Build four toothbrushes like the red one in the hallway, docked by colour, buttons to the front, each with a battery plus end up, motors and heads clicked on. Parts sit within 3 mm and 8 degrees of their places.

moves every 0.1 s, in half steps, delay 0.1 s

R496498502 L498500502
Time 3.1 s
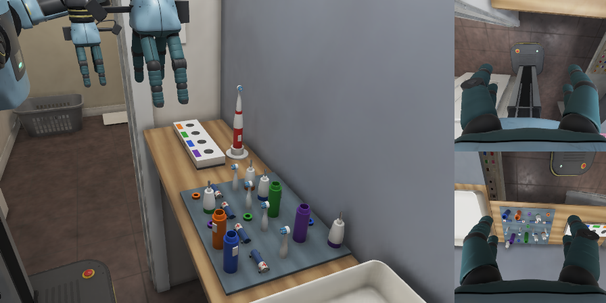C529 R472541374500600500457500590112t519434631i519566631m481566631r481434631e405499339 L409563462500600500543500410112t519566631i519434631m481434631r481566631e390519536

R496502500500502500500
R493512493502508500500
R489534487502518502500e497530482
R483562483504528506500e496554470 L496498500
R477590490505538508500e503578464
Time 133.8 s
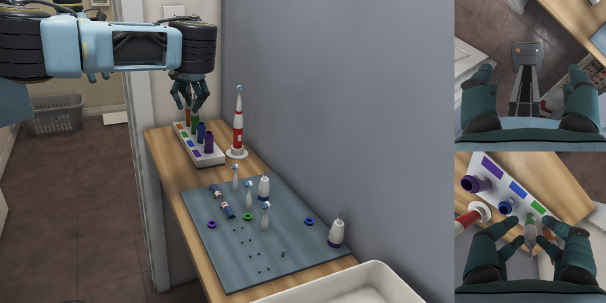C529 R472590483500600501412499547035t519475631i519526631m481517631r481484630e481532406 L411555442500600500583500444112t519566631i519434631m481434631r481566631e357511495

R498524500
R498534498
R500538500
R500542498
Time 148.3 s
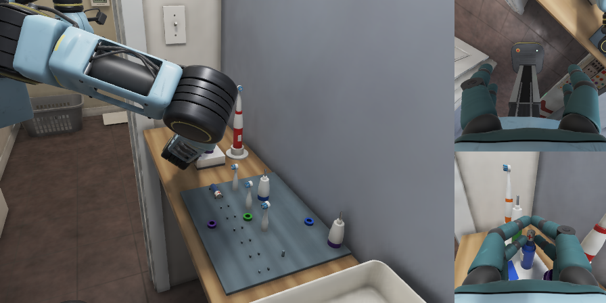C529 R480594469514499599598488486000t519494631i519507631m481513631r481487631e489544359 L411555442500600500583500444112t519566631i519434631m481434631r481566631e357511495

Rm500501499r500499499
Ri500496498
hold
Rm500501500r500499500
Rt500503499i500495498m500502500r500498500
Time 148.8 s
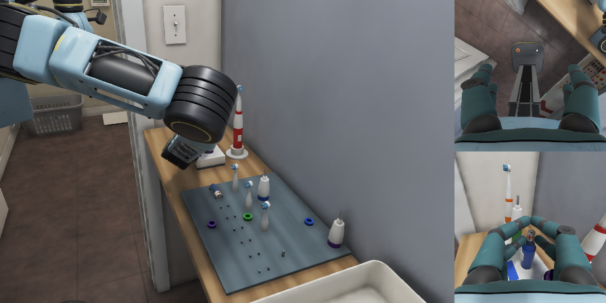C529 R480594469514499599598488486000t519494631i519507630m481515630r481485631e489544359 L411555442500600500583500444112t519566631i519434631m481434631r481566631e357511495

Rm500503500r500497500
hold
Rm500503500r500497500
hold
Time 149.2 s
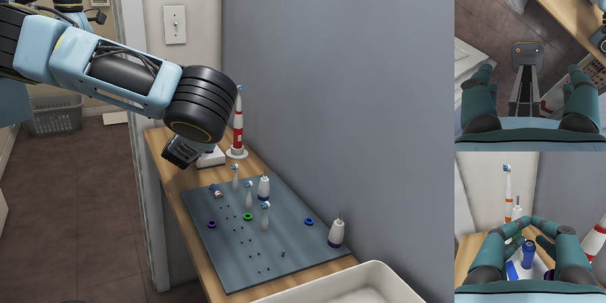C529 R480594469514499599598488486000t519494631i519507630m481517631r481483631e489544359 L411555442500600500583500444112t519566631i519434631m481434631r481566631e357511495

hold
R500484496494498500500t500483501i500516501m500505501r500495501
R505470492486496501500t500480501i500519501m500507501r500493501
R516462479472490498500t500483500m500506500r500494500
R529462466460486495500i500509500m500504500
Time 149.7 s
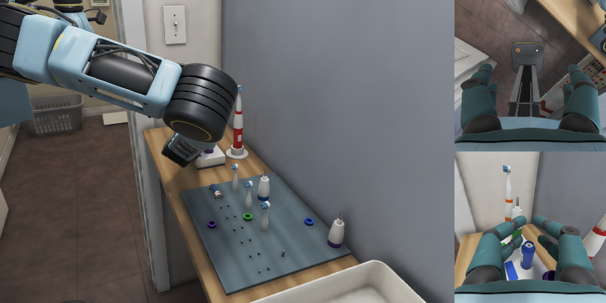C529 R480591469513503599598487488025t519479632i519520631m481523631r481477631e489541355 L411555442500600500583500444112t519566631i519434631m481434631r481566631e357511495

R540468451452482492500
R547474444451480490500
R545482443453482490500
R540490447459486491500
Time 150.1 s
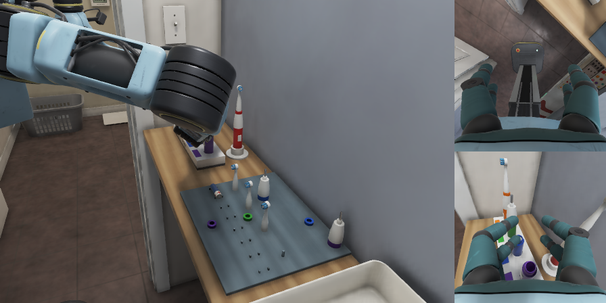C529 R487587462504527596598481501035t519475631i519525631m481525631r481475631e486532342 L411555442500600500583500444112t519566631i519434631m481434631r481566631e357511495

R532490454462486493500
R536494451461488491500
R547496440451488488500
R558500424441490487500e482490472
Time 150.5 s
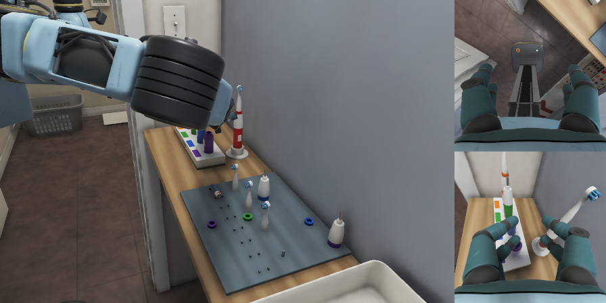C529 R493587454499547588597478513035t519475631i519525631m481525631r481475631e483529335 L411555442500600500583500444112t519566631i519434631m481434631r481566631e357511495

R565500415435490487500e488498479 Le500502500
R566502407431490490500
R568504403428492492500
R569506397424494496500
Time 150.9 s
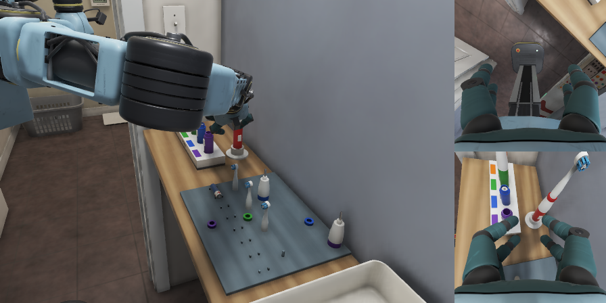C529 R503588441499574567594477526035t519475631i519525631m481525631r481475631e481528333 L411555442500600500583500444112t519566631i519434631m481434631r481566631e357512495

R569506393420494498500
R565506395418494499500e526490546
R558510400418494501500e534486557
R545522419428494500500e531484563 Le502494498
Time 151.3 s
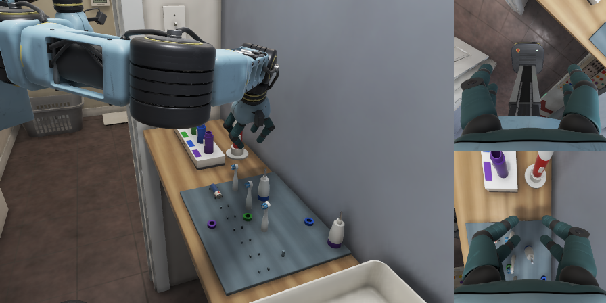C529 R515590423499595531592489537035t519475631i519525631m481525631r481475631e484527338 L411555442500600500583500444112t519566631i519434631m481434631r481566631e357511495

R528536446444494497500
R515534469462494497500
hold
R498510494490498497500
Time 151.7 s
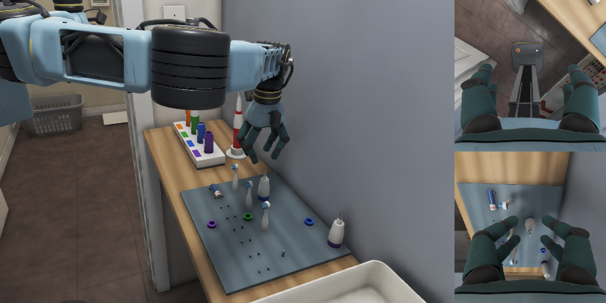C529 R520595414499600503591500541035t519475631i519525631m481525631r481475631e487526345 L412555442500600500583500444112t519566631i519434631m481434631r481566631e357511495

hold
hold
hold
R498502500
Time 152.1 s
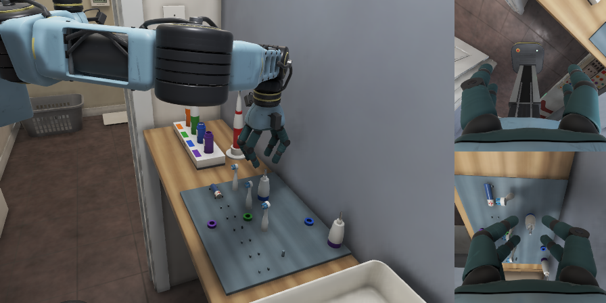C529 R520596413500600500591500542035t519475631i519525631m481525631r481475631e488526345 L411555442500600500583500444112t519566631i519434631m481434631r481566631e357511495

R498518500
R498536498
R496554498
R496562498
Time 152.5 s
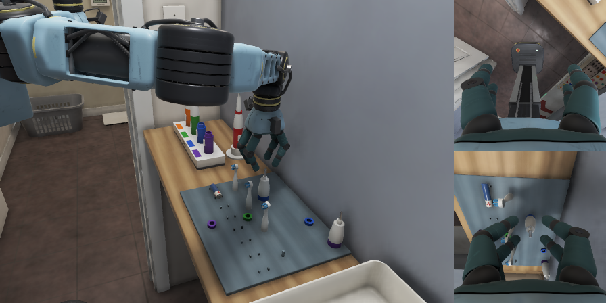C529 R521600413500600500591500542035t519475631i519525631m481525631r481475631e488526346 L411555442500600500583500444112t519566631i519434631m481434631r481566631e357511495

R496558498
R498546498
R498528500
R496514500
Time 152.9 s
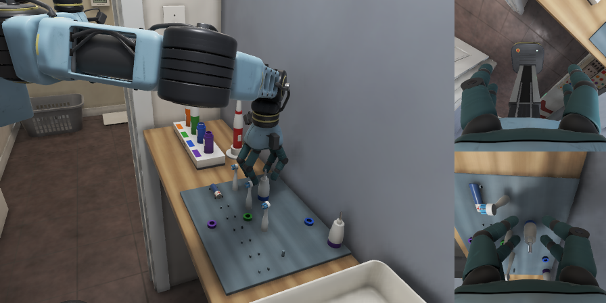C529 R521609413500600500591500542035t519475631i519525631m481525631r481475631e489528348 L411555442500600500583500444112t519566631i519434631m481434631r481566631e357511495

hold
hold
hold
Rm500491500r500509500
Rm500482496r500517496
